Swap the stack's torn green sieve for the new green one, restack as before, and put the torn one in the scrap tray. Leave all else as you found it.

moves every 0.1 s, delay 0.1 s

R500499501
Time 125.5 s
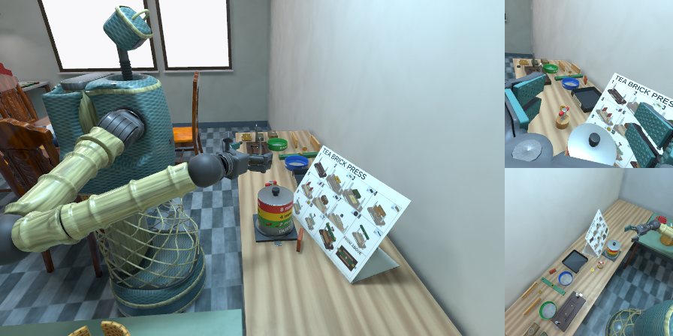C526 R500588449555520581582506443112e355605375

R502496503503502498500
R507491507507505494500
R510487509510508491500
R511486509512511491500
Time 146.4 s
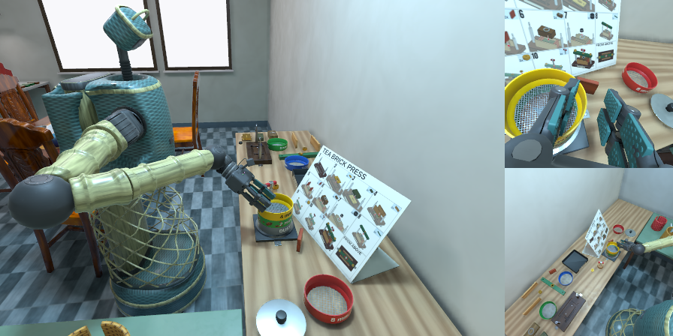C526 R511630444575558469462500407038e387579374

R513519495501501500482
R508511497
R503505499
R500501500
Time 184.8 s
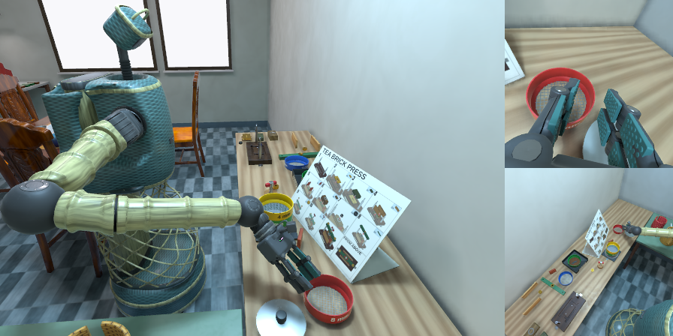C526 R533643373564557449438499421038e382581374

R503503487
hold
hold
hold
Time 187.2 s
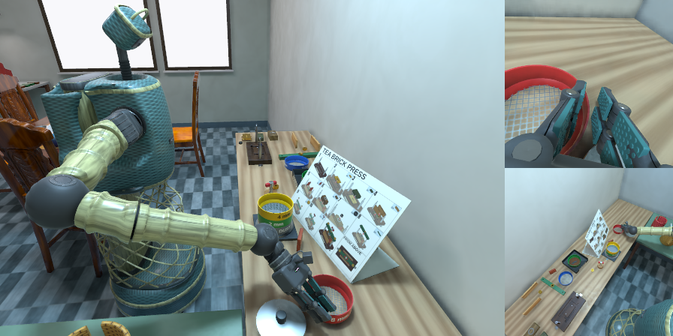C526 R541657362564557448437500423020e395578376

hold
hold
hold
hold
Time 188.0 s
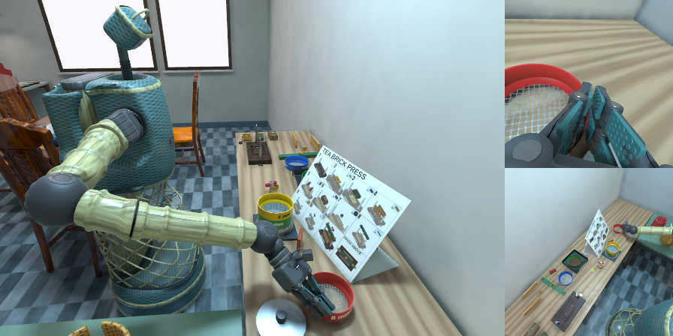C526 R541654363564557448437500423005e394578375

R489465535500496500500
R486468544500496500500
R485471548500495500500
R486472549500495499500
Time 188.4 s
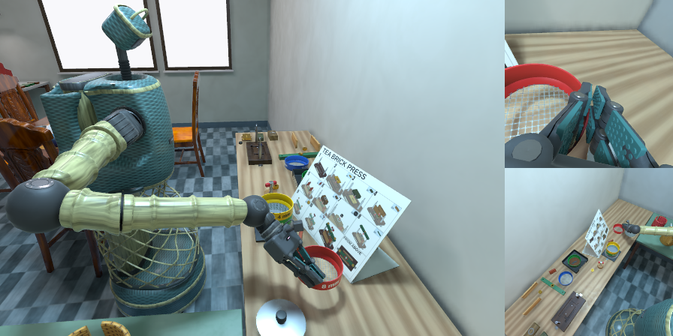C526 R536640377566557452441500419005e386578374

R486473549500495499500
R486473548500495500500
R485475547500495500500
R484480548500495500500
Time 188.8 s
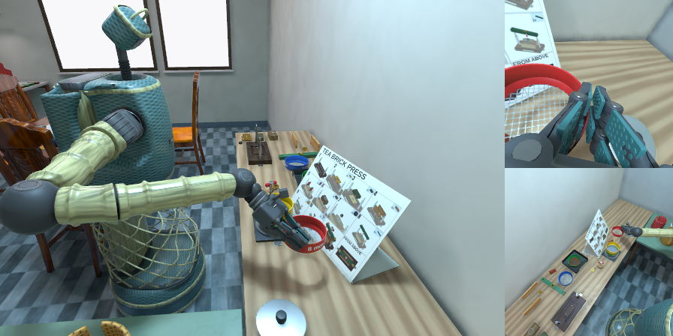C526 R530628398570556457448500415005e382579374

R484485548500495500500
R484492548501495500500
R484498548501495500500e506499500
R483501549500494500500
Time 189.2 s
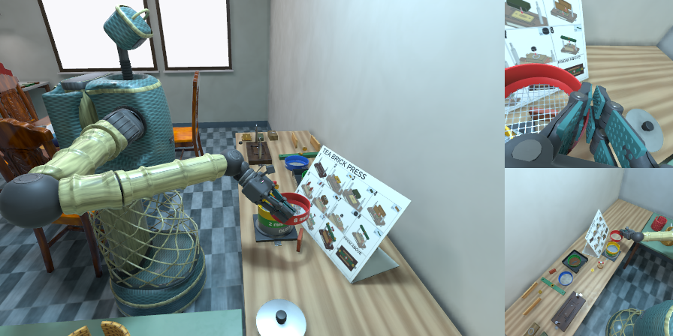C526 R523622420573556462454500411005e382578374

R484501550500494500500
R487499543501496500500
R490500531501497501500
R495500516
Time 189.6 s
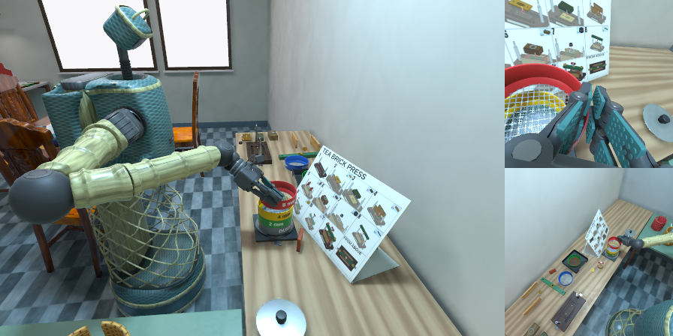C526 R517622439576556467461500408005e387576375

hold
R500500501
hold
hold
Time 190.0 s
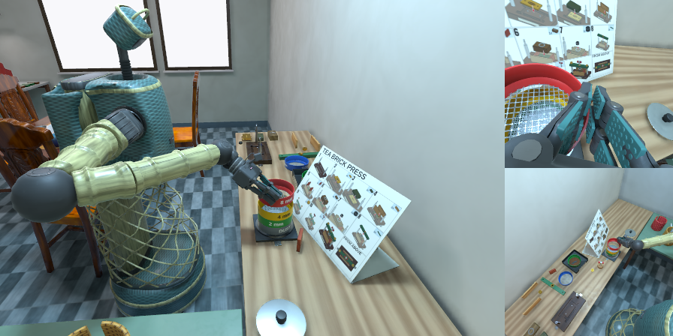C526 R516623442576557468462500408005e389574375

hold
R500499499
R500500499
hold
hold
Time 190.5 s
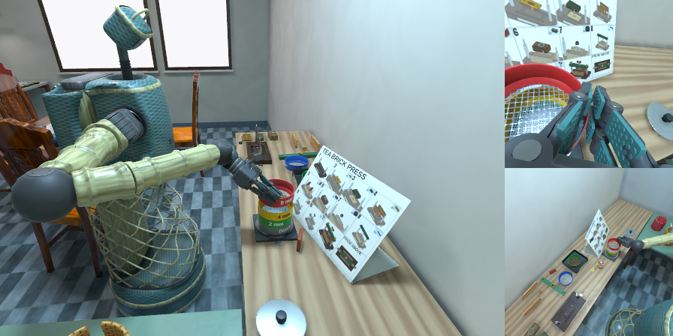C526 R516623441576557468462500408005e389575375

hold
R500502502496500501500
R500505503491500503500
R500506504492500503500
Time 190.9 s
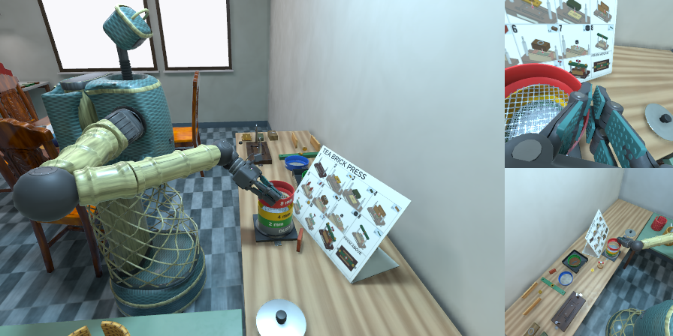C526 R516624441575556466462495408005e390574375

R500506503496500502500
R500507502
R500508502
R500508501
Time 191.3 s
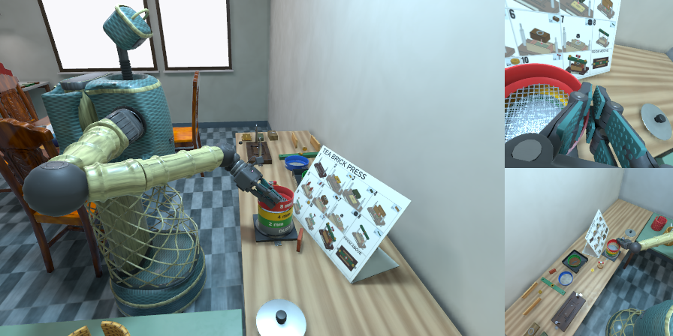C526 R517627442574556463462489408005e395572376

R499508499
R499507499498500500500
R500506500
hold
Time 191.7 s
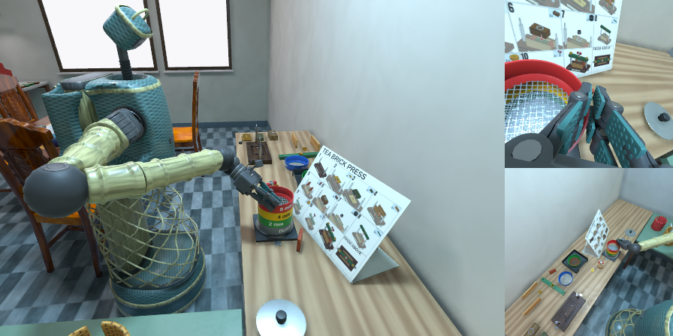C526 R516630442574556463462489408005e395573376

hold
R500500500500500500500
hold
hold
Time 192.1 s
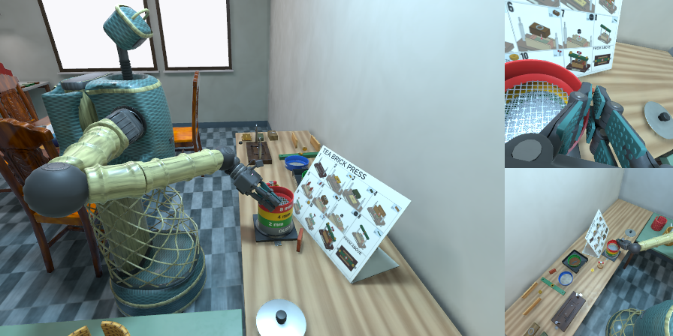C526 R516630442574557463462490408005e395572376

hold
R500499501500500500500
hold
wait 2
R500499501500500500500
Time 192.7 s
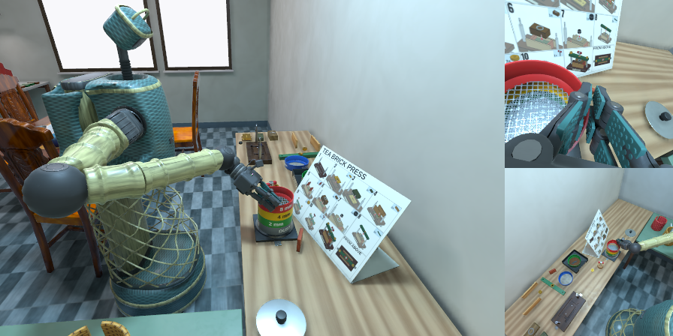C526 R516630442574557464462491408005e395573376

hold
hold
hold
R500500501499500500516
hold
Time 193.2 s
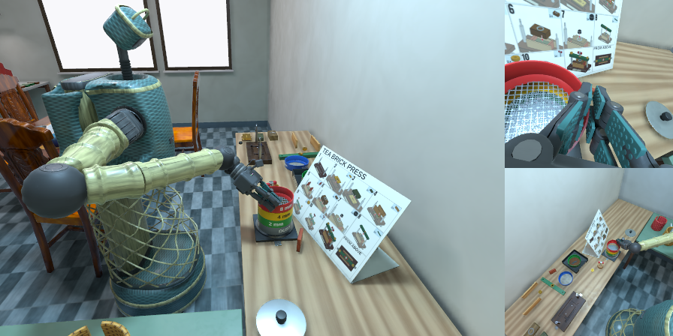C526 R516629442574557464462491408005e394573376

hold
hold
R500499500499500500500
R500490500497500500500
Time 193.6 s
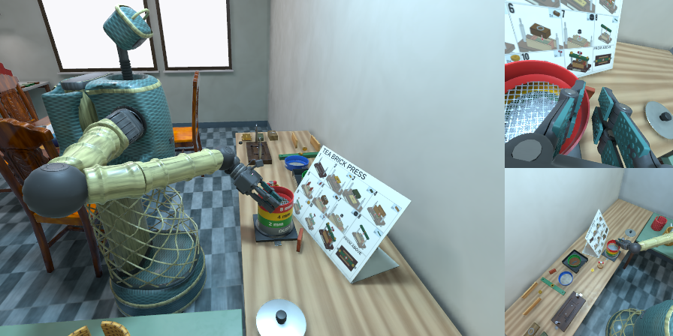C526 R516630442574557464462491408022e395573376

R500480499497501500538
R499474489499502500500
R498473475501504499500
R496486462502505499500
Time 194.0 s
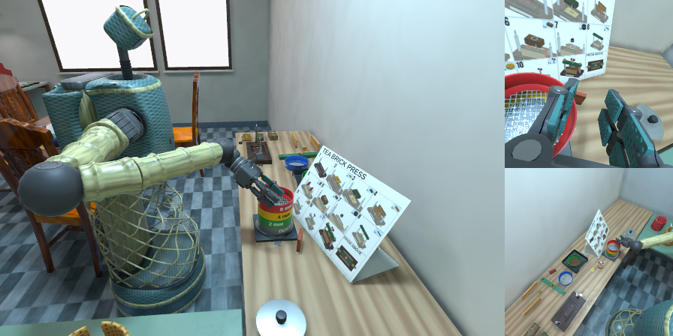C526 R516621438573556461460488409053e393572376

R496502454501506499500
R496514452501507499500
R496518453502507499500
R496519454502507498500
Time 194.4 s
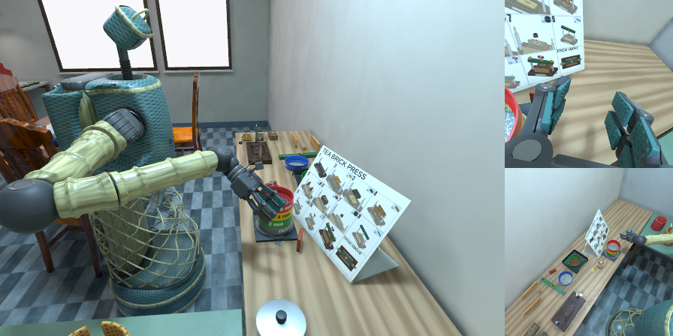C526 R514623418570556456451491413060e379581373

R495520454502507498500
R496520455502507499500
R496520455501507499500
R496520455501507499500
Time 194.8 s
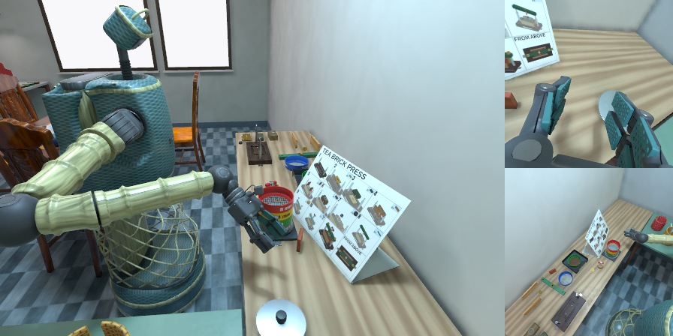C526 R512632398566557450442496418060e368589373

R495521455502507499500
R495520455502507498500
R496519456501507498500
R497515465501505499500
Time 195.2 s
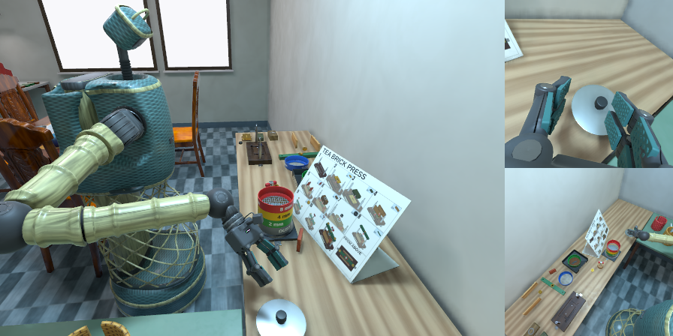C526 R510641377561557445434499425060e361595373

R497511475501504500500
R498505487
hold
hold
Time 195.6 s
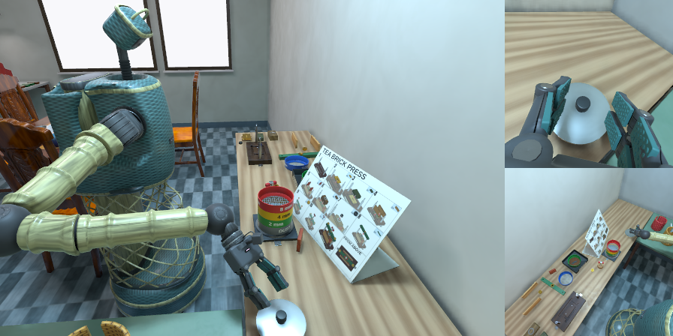C526 R509646367559557443431500428060e359596374

hold
hold
hold
R500498503
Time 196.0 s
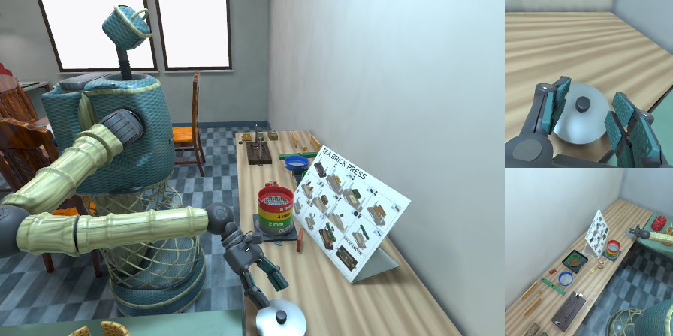C526 R509645367559557443431500428060e359596374

R500498503
hold
hold
R500500500
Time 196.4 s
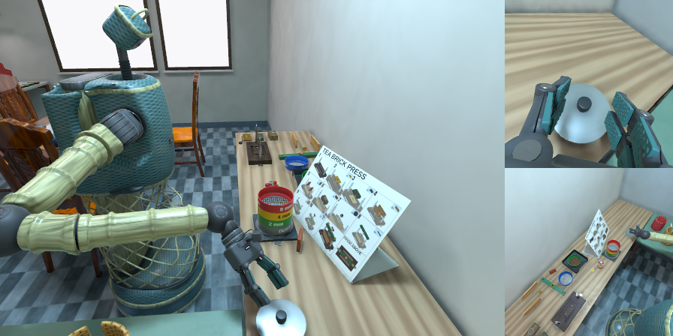C526 R509645368559557443431500428060e359596374

hold
R504507496
R510517490
R514523486
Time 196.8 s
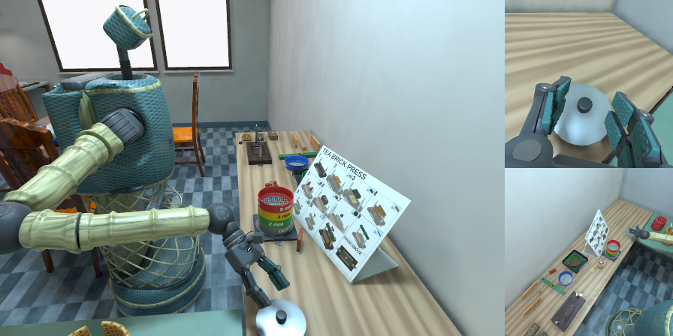C526 R510647367559557443431500428060e360596374

R515523487500500500482
R511518491
R506510496
R502504500
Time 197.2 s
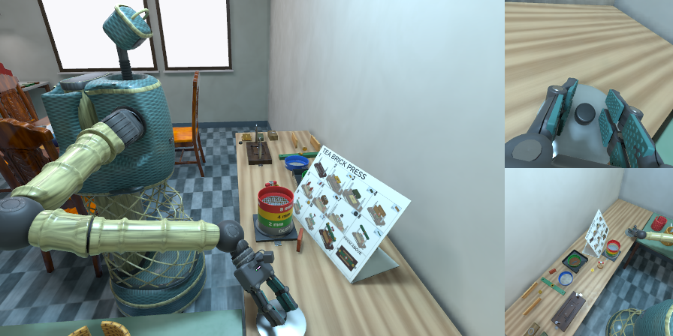C526 R516657361559557443430500428042e368591373

hold
hold
R500498503500500500477
hold
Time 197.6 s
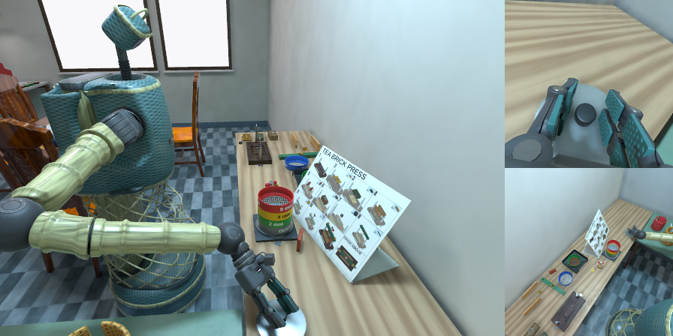C526 R516657361559557443431500428042e369590373

hold
hold
hold
R499491504
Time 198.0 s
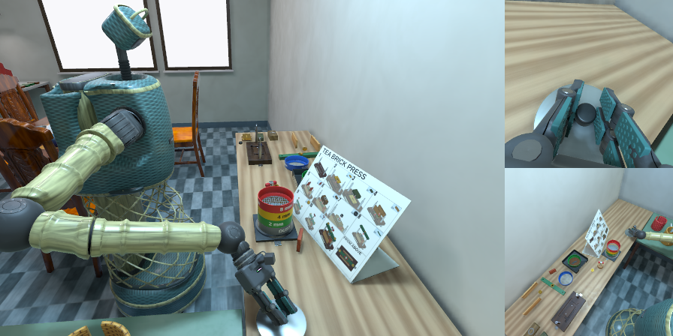C526 R516657361559557443431500428026e369590373

R499479509500499500500
R500471521500497500500
R501469536500495499500
R502469545499494500500
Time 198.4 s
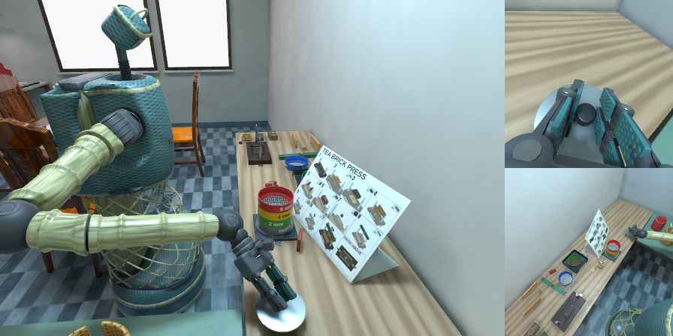C526 R516648368561557445433501426026e367591373

R502470548499493500500
R502470549500493500500
R502471548500493500500
R502471548500493500500
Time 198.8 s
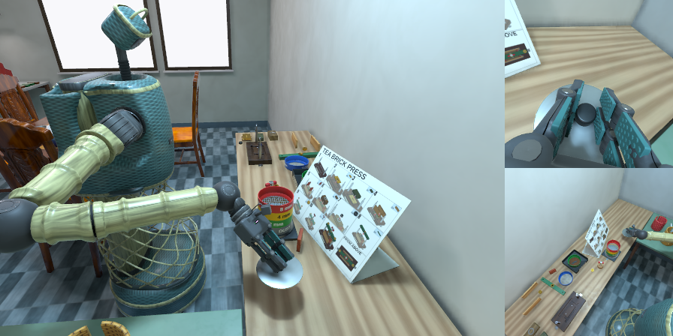C526 R517635388566557451440500420026e368590373

R502472547500493500500
R502472545500493500500
R502473545501493500500
R501477546501493500500
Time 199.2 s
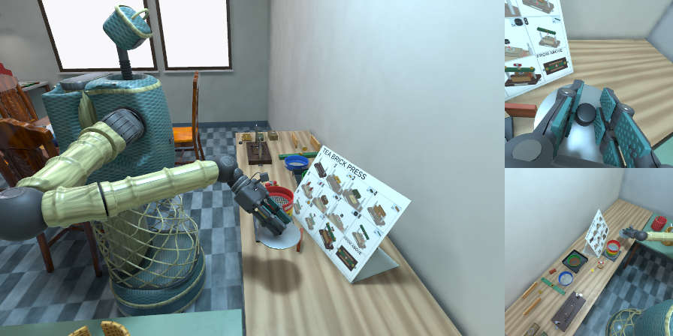C526 R518622410571557458449500414026e373585373

R502482547500493500500
R502489551500493500500
R502494555500492500500e528481505
R502497556500492500500
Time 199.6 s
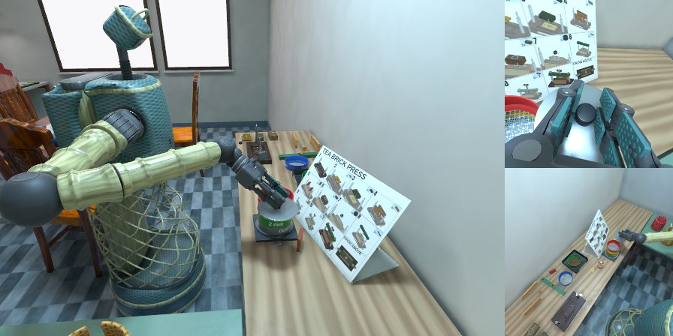C526 R519615431575557466459500409026e382576374

R502499555500492500500
R501500547500493500500
R500500536500494500500
R500499522
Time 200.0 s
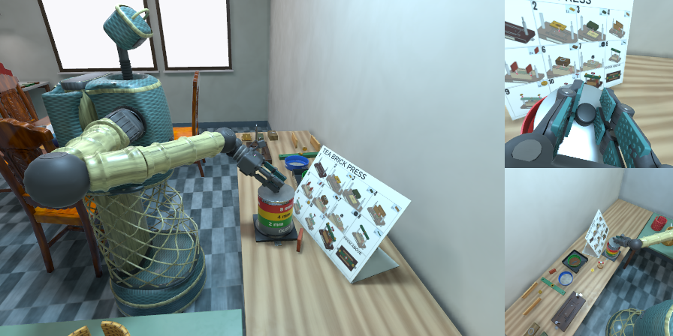C526 R520615453578557474469500405026e397567377

R500498509
hold
hold
hold
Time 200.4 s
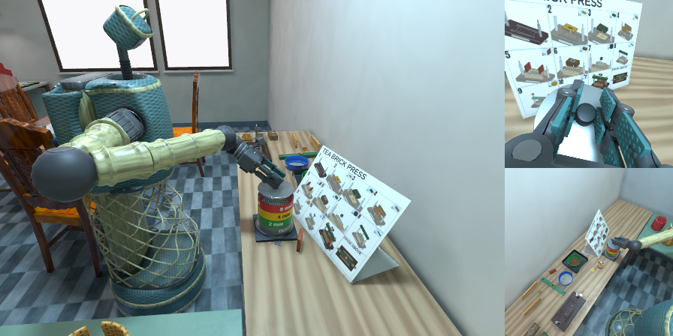C526 R520615457579557476471500404026e400564379

hold
hold
R500500499
hold
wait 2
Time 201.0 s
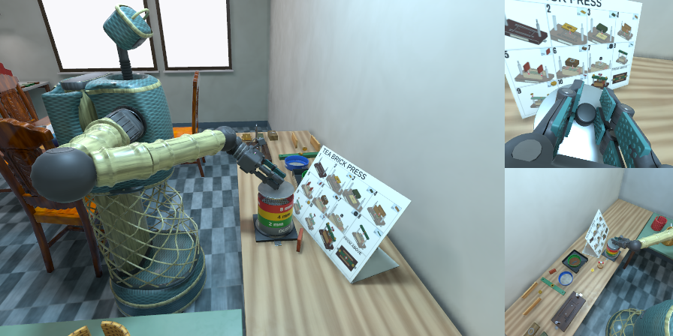C526 R521615456579557476471500404026e400565378

R499507501
R499514502
R500515501
R500511501
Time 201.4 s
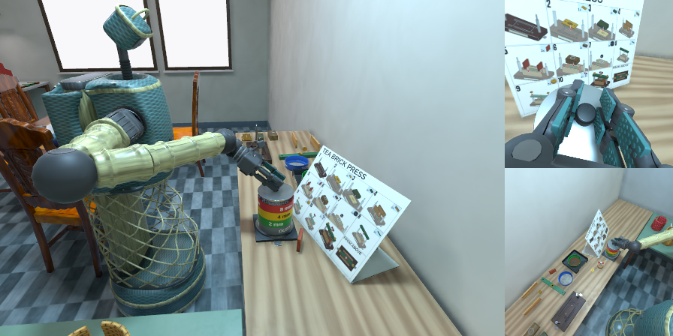C526 R520618457579557476471500404026e401565378

R499507501
R499506501
R499507500
R499507500
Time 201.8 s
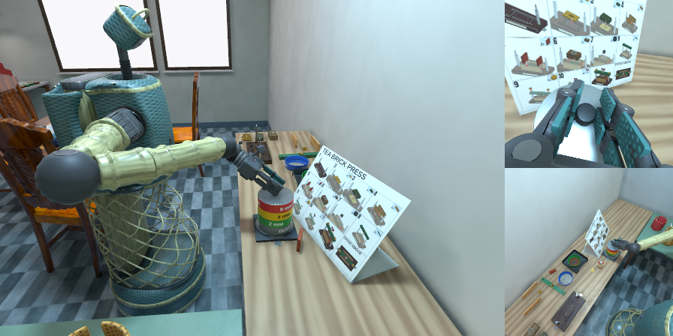C526 R521622457579557476471500404026e402566379

hold
hold
R501500500500500500500
hold
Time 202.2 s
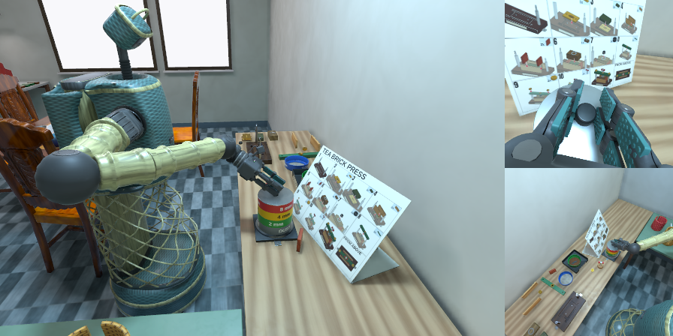C526 R520622457579556476471500404026e402566379

hold
hold
R500499501
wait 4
R500500501500500500518
hold
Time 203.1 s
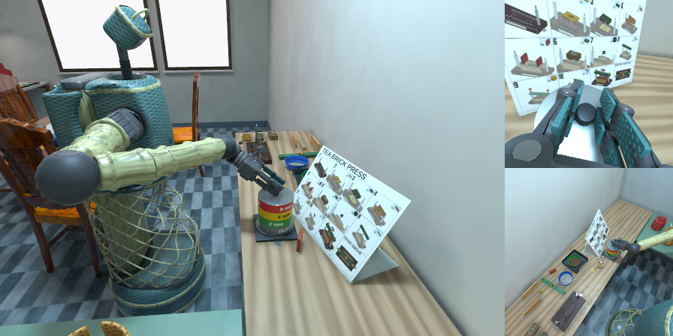C526 R521622457579556476471500404026e402566379

hold
hold
R498496500500500501540
R496490501501500501540
